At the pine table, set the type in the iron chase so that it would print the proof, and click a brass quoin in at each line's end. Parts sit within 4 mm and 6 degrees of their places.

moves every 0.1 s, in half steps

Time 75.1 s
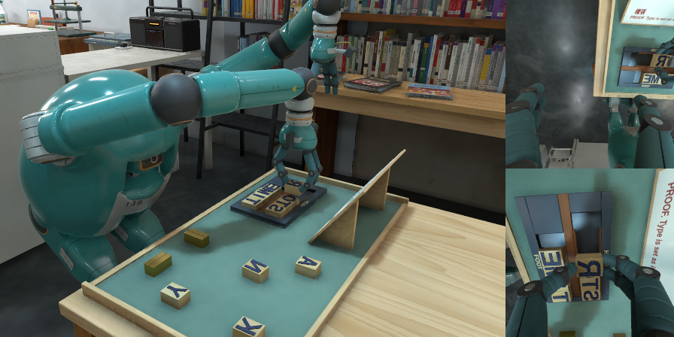C523 R526608490500600500583500444035t500473645i512525646m488525646e465548444 L545567541500600500445500416126t500575645i512426647m488426647e522543602

R507502514
hold
hold
hold
R499504497500498500500
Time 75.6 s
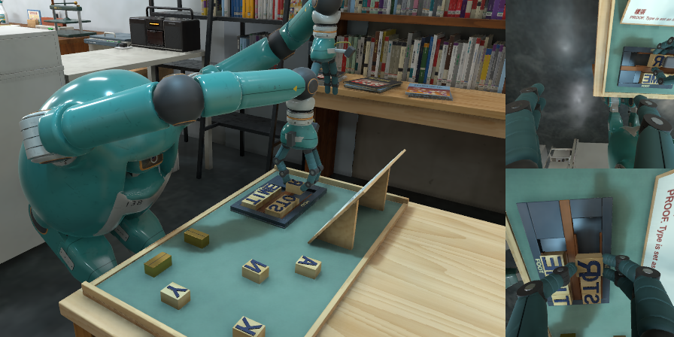C523 R526608491500600500583500444035t500473645i512525646m488525646e466549446 L545567541500600499445499416126t500575645i512426647m488426647e522543602

R499510497
R498514499
R500516500
R500520500
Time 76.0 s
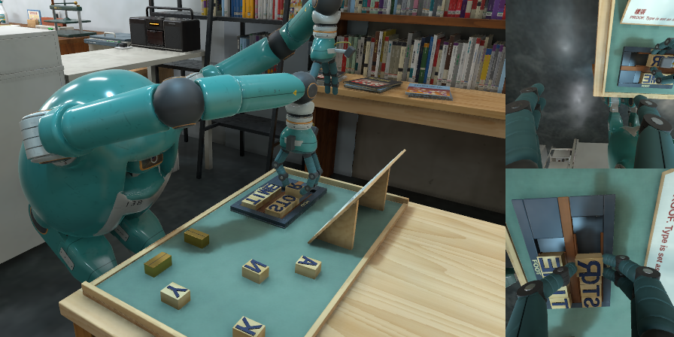C523 R526611491500600500583500444035t500473645i512525646m488525646e466550445 L545567541500600499445499416126t500575645i512426647m488426647e522543602

R500522500
R498518499
R498512499
R499508497
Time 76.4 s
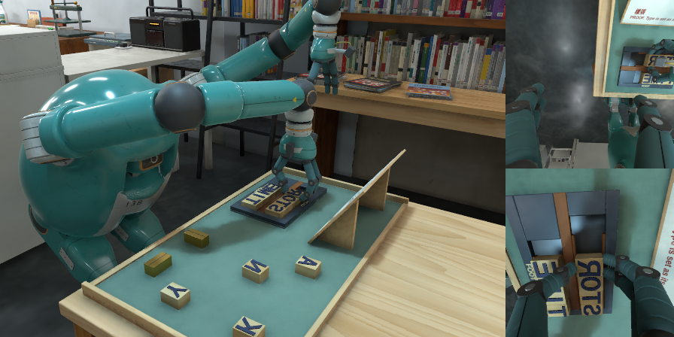C523 R526615490500600500583500444035t500473645i512525646m488525646e467552444 L545567541500600499445499416126t500575645i512426647m488426647e522543602

hold
hold
hold
R501502498t500508498i500493499m500493499
Rt500501500i500499500m500499500
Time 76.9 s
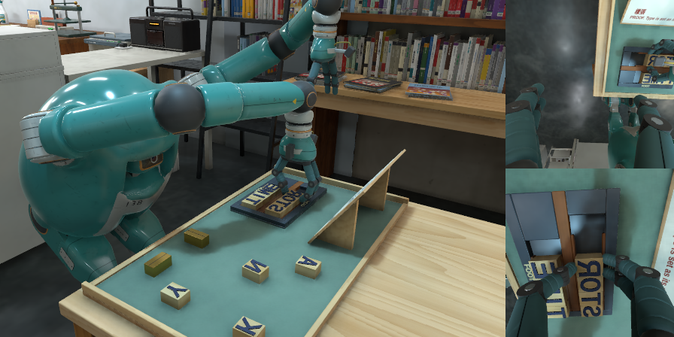C523 R526615490500600500583500444035t500473645i512526647m488525647e467553444 L545567541500600499445499416126t500575645i512426647m488426647e522543602

Rt500498500i500502500m500502500
Rt500497500i500503500m500503500
R500494500t500496500i500504500m500504500
R500484500t500492500i500509500m500509500
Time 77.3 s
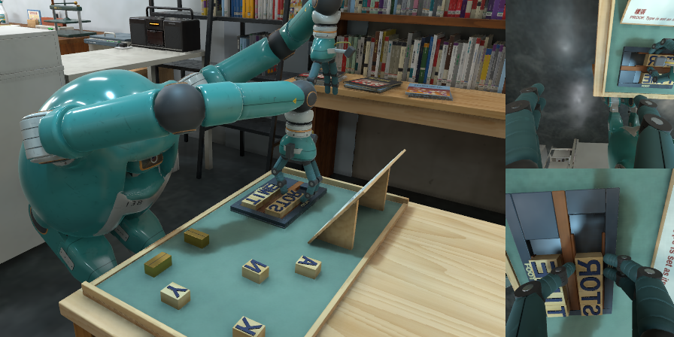C523 R526614490500600500583500444042t500469645i512528646m488528647e467552444 L545567541500600499445499416126t500575645i512426647m488426647e522543602

R500466500t500492500i500510500m500509500
R498458499i500507500
R490466487i500504500
R481482470e480482467
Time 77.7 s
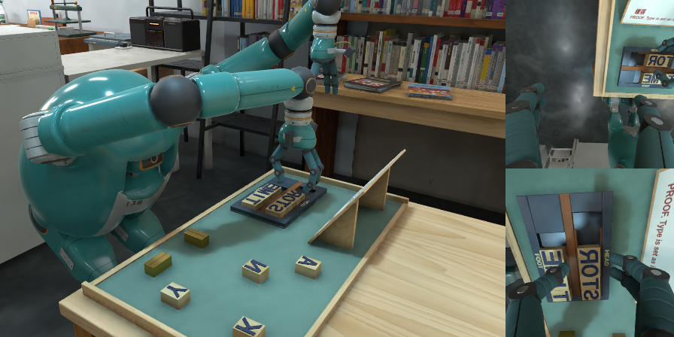C523 R525607488500600500583500445057t500463645i512536646m488536647e465549443 L545567541500600499445499416126t500575645i512426647m488426647e522543602

R463494440e465482436
R444498414502500501500e450486410
R433500396e436492397
R428502387e425496399
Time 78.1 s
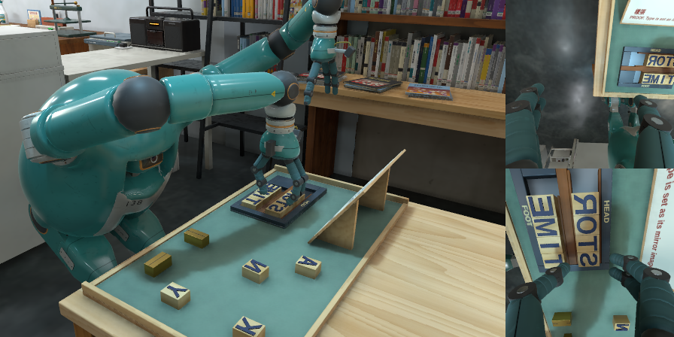C523 R513606468501600500583500445057t500462645i512537646m488536647e455546425 L545567541500600499445499416126t500575645i512426647m488426647e522543603

R426502386e417500406
R426500386e408502413
R427500384e403502424
R427500384
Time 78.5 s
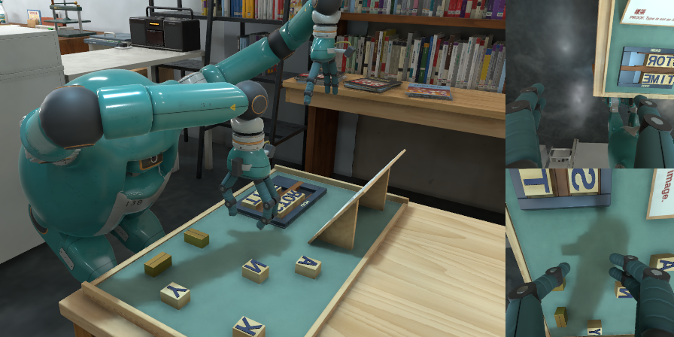C523 R496607443501600500583499445057t500462645i512537646m488536647e434546406 L545567541500600499445499416126t500575645i512426647m488426647e522543603

R427500384
R428500387
R430502388
R431506390e407512474
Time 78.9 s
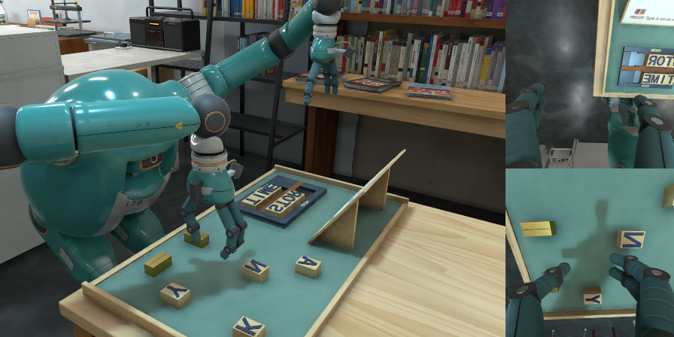C523 R481607418501600500583499444057t500462645i512537646m488536647e411550395 L545567541500600499445499416126t500575645i512426647m488426647e522543603

R437510402e416510482
R447512417e435512489
R462512439499500502500
R475512458
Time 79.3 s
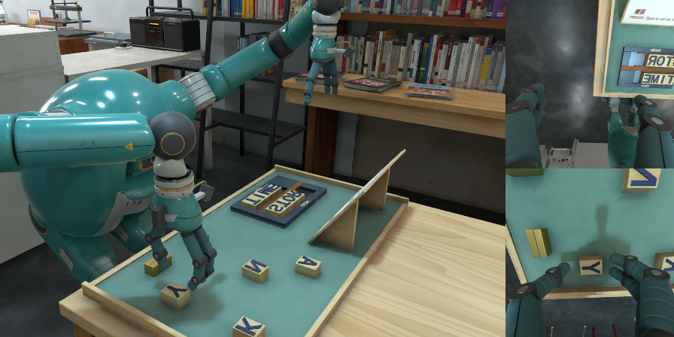C523 R470609401500600500583500445057t500462645i512537646m488536647e396552392 L545567541500600499445499416126t500575645i512426647m488426647e522543602

R488506477
R495502491
hold
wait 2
R500508500t500505500i500495500m500495500
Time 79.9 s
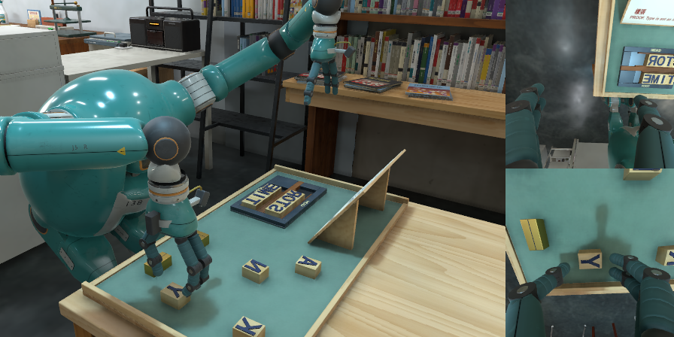C523 R469610399500600500583500445057t500462645i512537646m488536647e394553392 L545567541500600499445499416126t500575645i512426647m488426647e522543602

R501516498
R501522498i500495500m500495500
R502522501t500505500i500495500m500495500
R500518500t500504500i500495500m500495500
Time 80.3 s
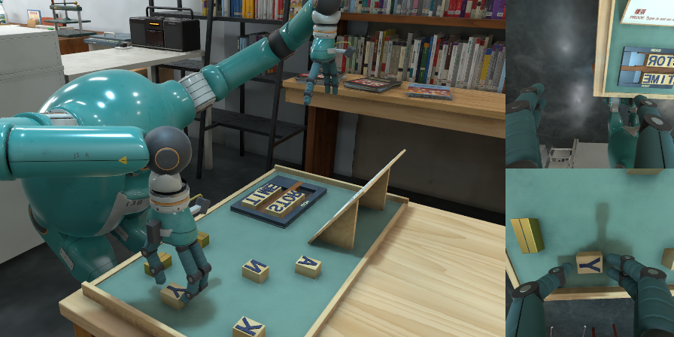C523 R469614399500600500583500445047t500467645i512532647m488531647e395554391 L545567541500600499445499416126t500575645i512426647m488426647e522543602

R500512500t500504500i500495500m500495500
Rt500504500i500495500m500495500
Rt500504500i500495500m500495500
Rt500504500i500495500m500495500
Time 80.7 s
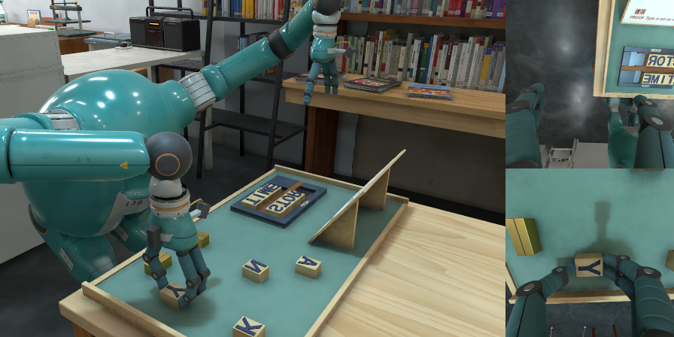C523 R469616399500600500583500445037t500472645i512526647m488526647e395555391 L545567541500600499445499416126t500575645i512426647m488426647e522543602

Rt500502500i500498500m500498500
Rt500509498i500494498m500494498
R500498500t500515496i500490497m500490497
R500490500t500517494i500488496m500488496
R500480500t500517494i500487496m500487496
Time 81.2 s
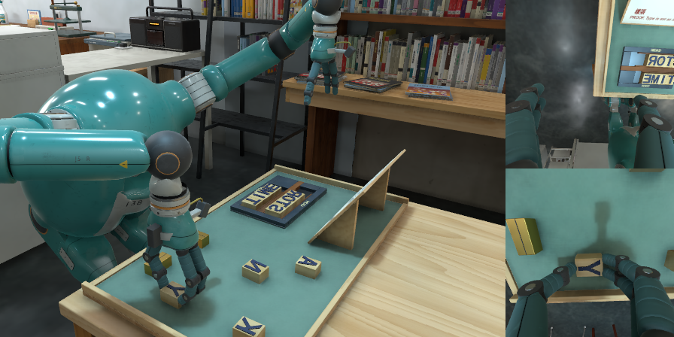C523 R469615399500600500583500445035t500473645i512525646m488525646e394555391 L545567541500600499445499416126t500575645i512426647m488426647e522543602

R500466500
R503456503502502501500
R514464522
R529480544500500500500e534484507
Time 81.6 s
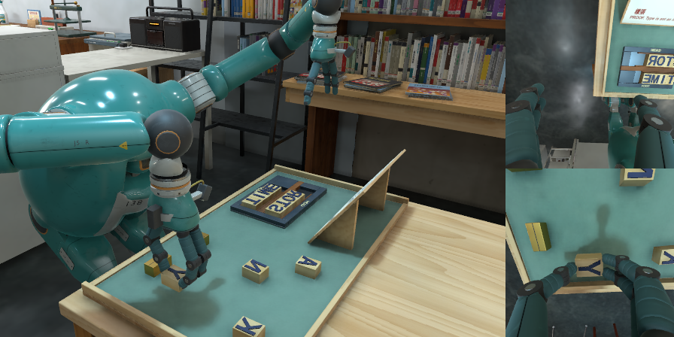C523 R471607401500600501583500444035t500473645i512525646m488525646e396553392 L545567541500600499445500416126t500575645i512426647m488426647e522543602

R548492574e559480511
R563498598e579484515
R570500612e592484524
R571500615e601484534
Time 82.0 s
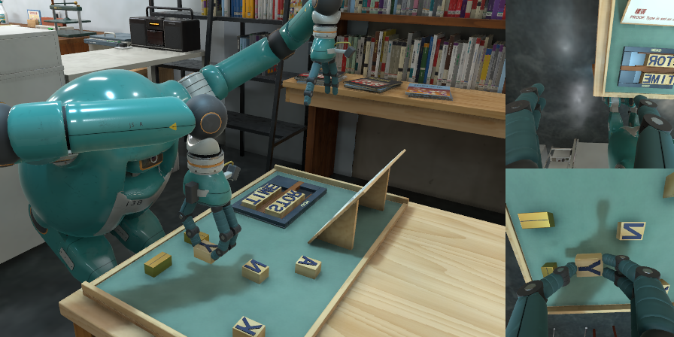C523 R483606421500600500583500444035t500473645i512525646m488525646e412549395 L545567541500600500445500416126t500575645i512426647m488426647e522543602

R573500616e604488542
R573500616e604492551
R573500616e601488563
R573500616
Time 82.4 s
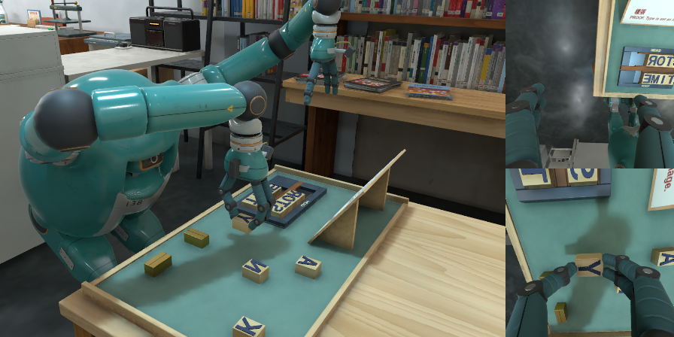C523 R499606447499600500583501444034t500473645i512525646m488525646e435546407 L545567541500600500445500416126t500575645i512426647m488426647e522543602

R575498617499500497500
R573498616
R574500614e582500600
R572504613e575504608
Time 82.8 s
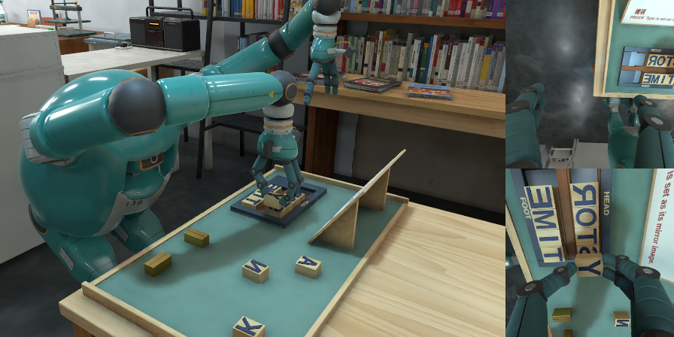C523 R515606472499600500583501444034t500473645i512525646m488525646e455546427 L545567541500600500445500416126t500575645i512426647m488426647e522543602

R566506606e564512607
R559508594e552520600
R546506573e535514584
R532506551e522510563
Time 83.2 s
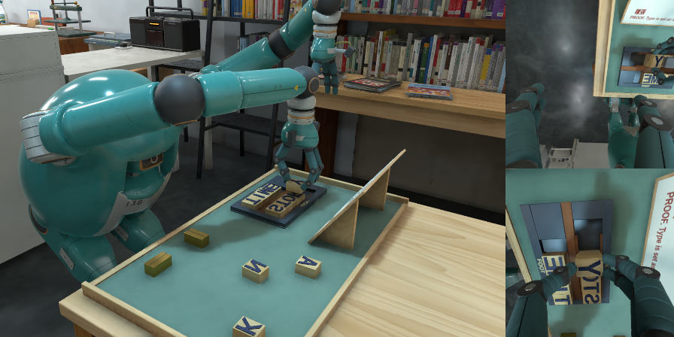C523 R528608493499600500583501444034t500473645i512525646m488525646e467549449 L545567541500600499445500416126t500575645i512426647m488426647e522543602

R518504528e513510534
R510502511
R505500504
hold
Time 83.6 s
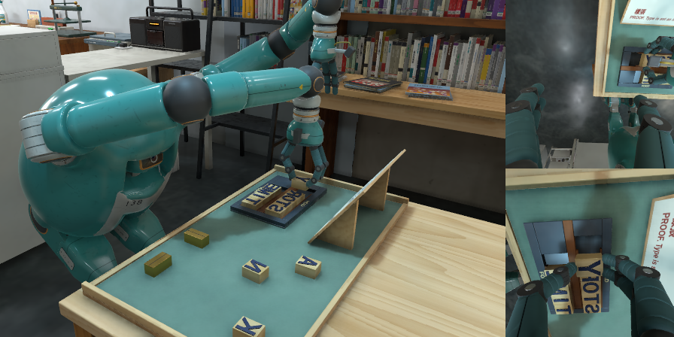C523 R530608497500600501583501444034t500473645i512525646m488525646e469551454 L545567541500600500445500416126t500575645i512426647m488426647e522543603

hold
hold
R499504497
R499510497
R501516498
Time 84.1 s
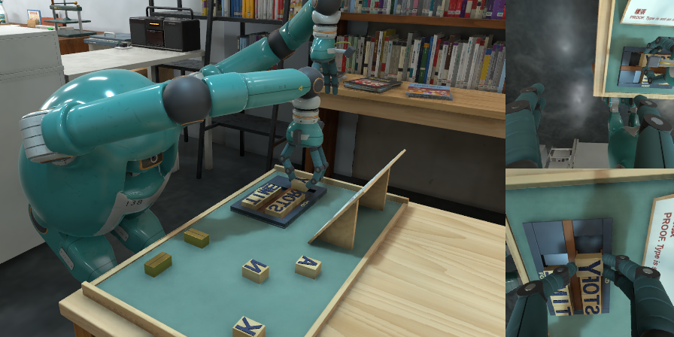C523 R530609497500600501583501444034t500473645i512525646m488525646e469551453 L545567541500600499445499416126t500575645i512426647m488426647e522543603

R500516500
R500518500
R500520500
R498518499
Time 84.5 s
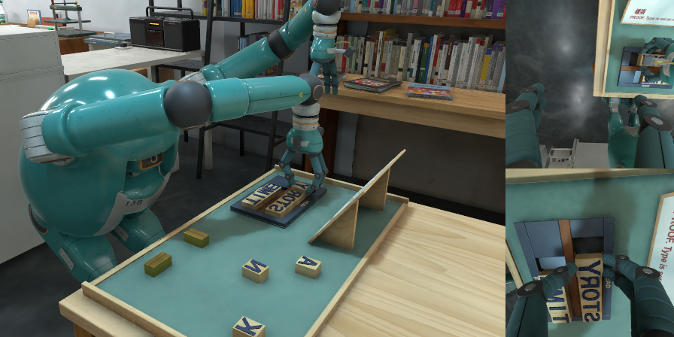C523 R530613497500600501583500444034t500473645i512525646m488525646e469553453 L545567541500600499445499416126t500575645i512426647m488426647e522543603

R498512499
R499506497
hold
hold
R498502499t500512497i500490498m500490498
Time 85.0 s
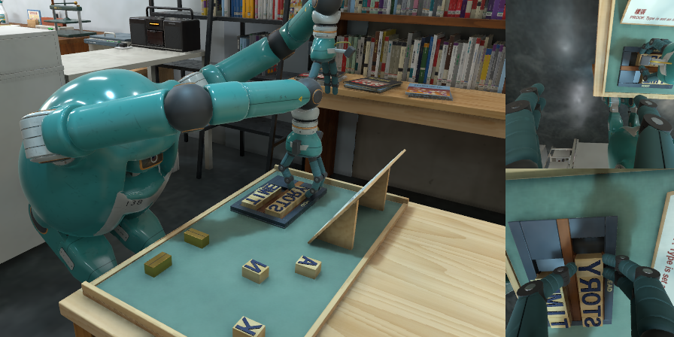C523 R530615497500600501583501444034t500473645i512525646m488525646e469554452 L545567541500600499445499416126t500575645i512426647m488426647e522543603

R498504499t500504499i500497499m500497499
Rt500499500i500501500m500501500
R501500498t500498500i500502500m500502500
R501494498t500497500i500503500m500503500
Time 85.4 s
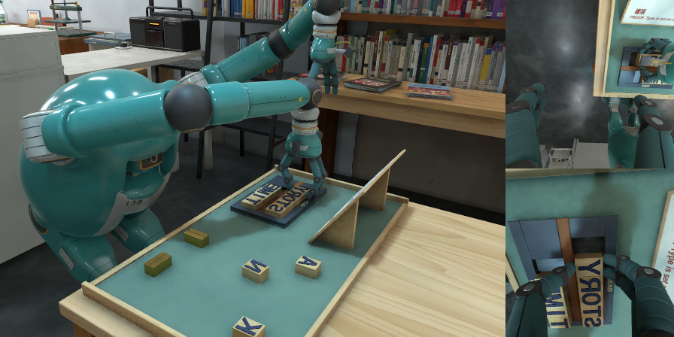C523 R530615496500600501583501444039t500471645i512527647m488527647e469554452 L545567541500600499445499416126t500575645i512426647m488426647e522543603

R500482500t500496500i500504500m500504500
R500466500t500488500i500512500m500512500
R498458499500498500500m500512500
R490468489500494500500i500509500
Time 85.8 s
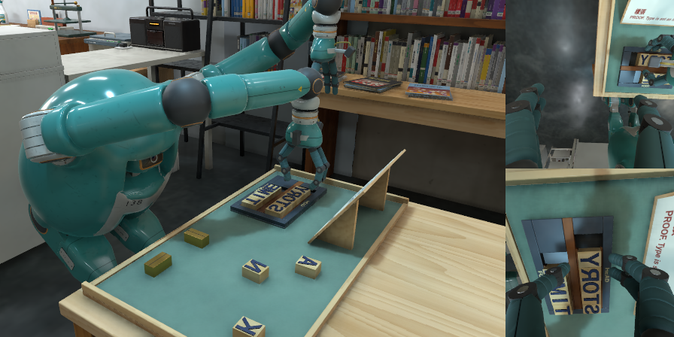C523 R529608496500600500584500445059t500461645i512537647m488537647e469552452 L545567541500600499445499416126t500575645i512426647m488426647e522543603

R476480476500486500500e481478463
R452492450500470500500e469478427
R431498428499456502500e453484398
R416502412499448502500i500501500e443492387
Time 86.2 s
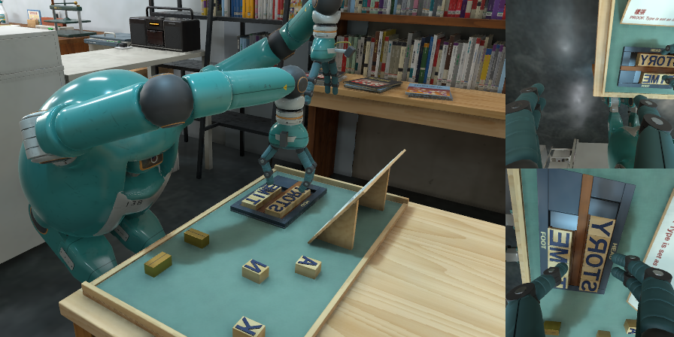C523 R518606484500600500595500468063t500459645i512539647m488540647e462547438 L545567541500600499445499416126t500575645i512426647m488426647e522543602

R408502406501444503500e432498387
R406500406501442503500e423502393
R406502406499442502500e411506399
R406502406499442502500e407510410
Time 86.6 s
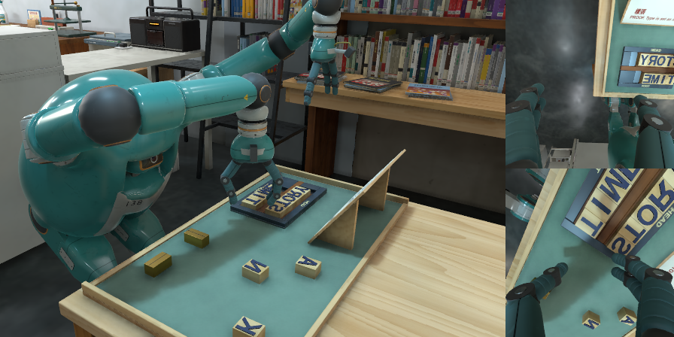C523 R498607463501600500599499511064t500459645i512540647m488540647e445547414 L545567541500600499445499416126t500575645i512426647m488426647e522543603

R405500403500442504500e399514418
R405500403500442504500e390514427
R409500405499442502500e384516437
R410502407499442502500e379518448
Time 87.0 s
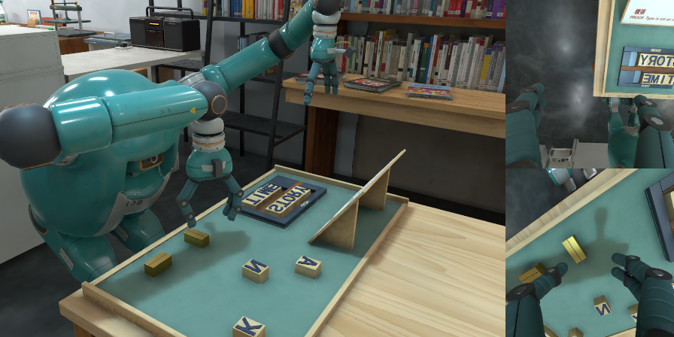C523 R477607441501600500585499552064t500459645i512540647m488540647e421551397 L545567541500600499445499416126t500575645i512426647m488426647e522543603

R412504408499444502500e377514462
R420510418499450502500
R432514430499458502500
R450514449499468502500
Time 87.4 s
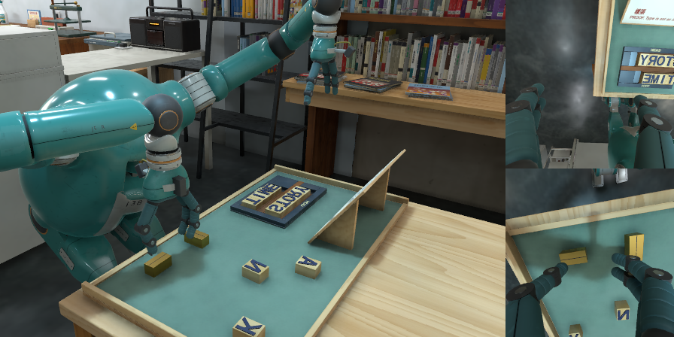C523 R461609424501600499562500578064t500459645i512540647m488540647e396554391 L545567541500600499445499416126t500575645i512426647m488426647e522543602

R467510466500478500500
R484506482500488500500
R494504493
hold
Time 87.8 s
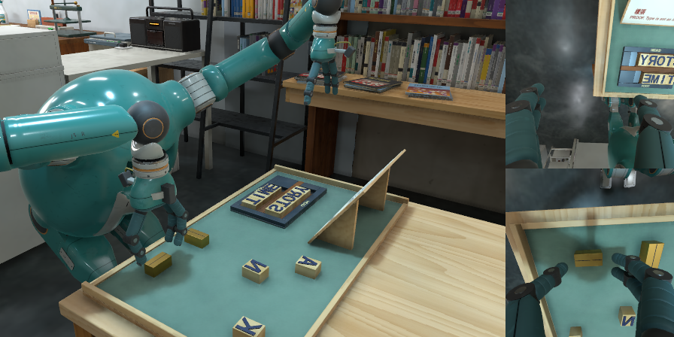C523 R458610421501600499556500583064t500459645i512540647m488540647e388555391 L545567541500600499445499416126t500575645i512426647m488426647e522543602

hold
hold
R498508499501500503500t500505500i500495500m500495500
R497516497
R499522497t500505500i500495500m500495500
